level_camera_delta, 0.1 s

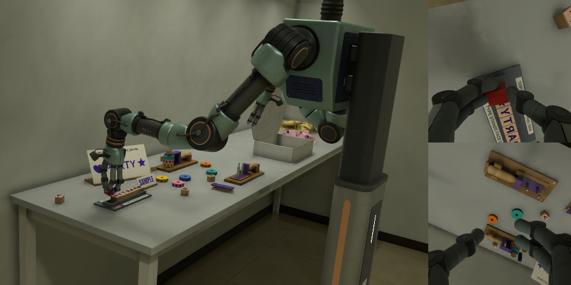R 188 325 1928, -30 91 30, -14 27 -95, 38, tips 0 -28 146, 12 27 147, -12 27 147. L -308 510 1460, -14 99 8, -66 -15 73, 15, tips 0 16 145, 12 -10 144, -12 -21 147. Base. Camera 1346, 2 22 97, 100 -8 0

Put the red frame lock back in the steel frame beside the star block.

R500500500500500500501t500500500i500500500m500500500 L502504505500501501485t500494498i500500500m500511497 B500500500
